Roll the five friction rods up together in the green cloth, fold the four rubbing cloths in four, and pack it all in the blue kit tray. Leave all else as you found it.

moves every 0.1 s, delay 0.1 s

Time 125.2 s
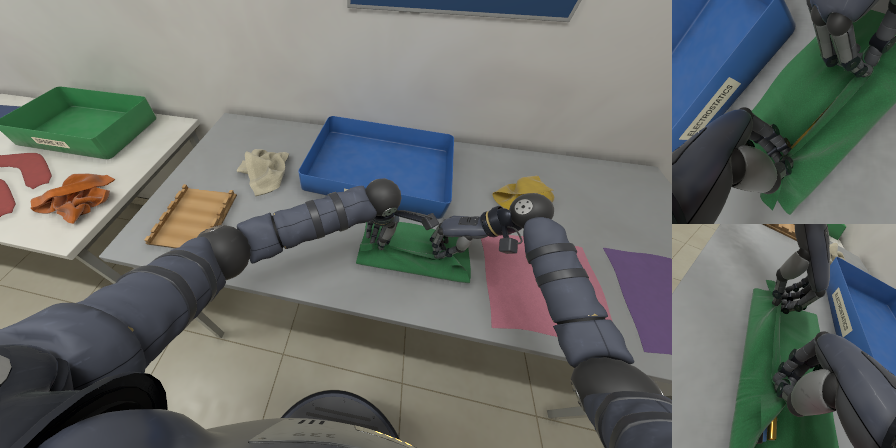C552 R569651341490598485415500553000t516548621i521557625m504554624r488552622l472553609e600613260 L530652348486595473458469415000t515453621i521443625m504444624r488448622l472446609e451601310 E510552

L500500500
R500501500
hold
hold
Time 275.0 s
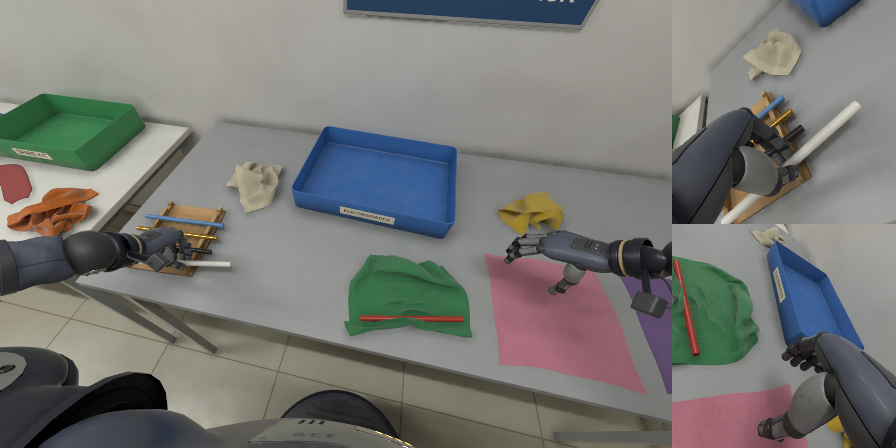C552 R603628316494600506432492573079t515500624i521594625m504594625r488595621l472595607e635579219 L403645333500600500480500402006t516464625i520442626m505444626r487449621l472448610e365548255 E510552

L462501509
L464501509
L472500507e500500500
L482500505
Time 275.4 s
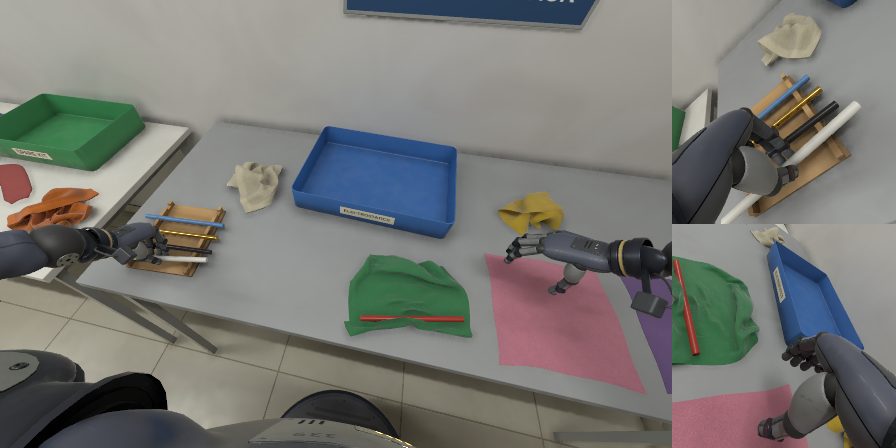C552 R603628316494600506432492573079t515500624i521594625m504594625r488595621l472595607e635579219 L388646336500600500480500402006t516464625i520442626m505444626r487449621l472448610e365546255 E510552

L492499503
L498500500
hold
hold
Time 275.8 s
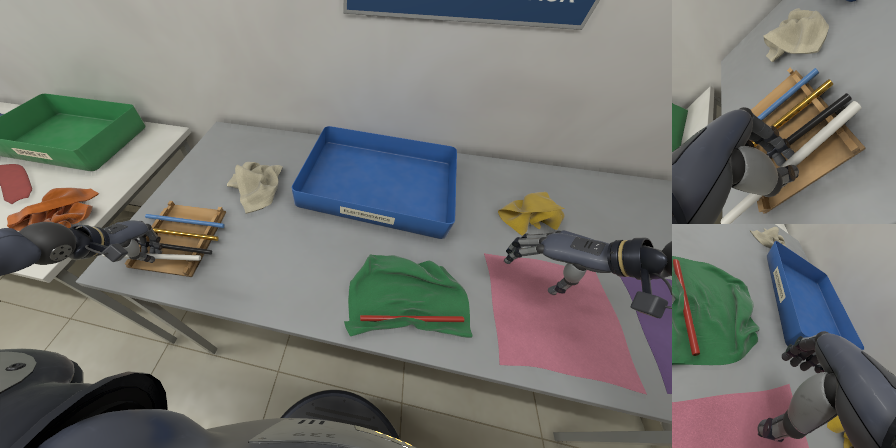C552 R603628316494600506432492573079t515500624i521594625m504594625r488595621l472595607e635579219 L386646337500600500480500402006t516464625i520442626m505444626r487449621l472448610e365546255 E510552

L501500500500503500500
L501501500500505500500
L502504500500507500500
L502505500500508499500
